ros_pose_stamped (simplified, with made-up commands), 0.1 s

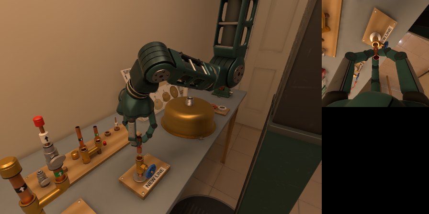R 230 235 171, 0 0 -100, -100 6 0, 9, tips 0 -12 152, 13 8 152, -10 6 152. Base. Camera -42 510 467, 51 -74 -44, -82 -57 1
pose: {position: {x: 0.2300, y: 0.2348, z: 0.1706}, orientation: {x: -0.684, y: 0.729, z: -0.002, w: 0.000}}
gripper: {position: 0.0091}
thumb: {thumb_x: 0.0000, thumb_y: -0.0116, thumb_z: 0.1516}
index: {index_x: 0.0132, index_y: 0.0076, index_z: 0.1515}
middle: {middle_x: -0.0102, middle_y: 0.0059, middle_z: 0.1516}
base: {forward: 0.0000, left: 0.0000, turn_left: 0.000}

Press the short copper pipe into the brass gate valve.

pose: {position: {x: 0.2300, y: 0.2348, z: 0.1695}, orientation: {x: -0.684, y: 0.729, z: -0.002, w: 0.000}}
gripper: {position: 0.0101}
thumb: {thumb_x: 0.0000, thumb_y: 0.0088, thumb_z: 0.1394}
index: {index_x: -0.0132, index_y: -0.0071, index_z: 0.1332}
middle: {middle_x: 0.0158, middle_y: -0.0071, middle_z: 0.1336}
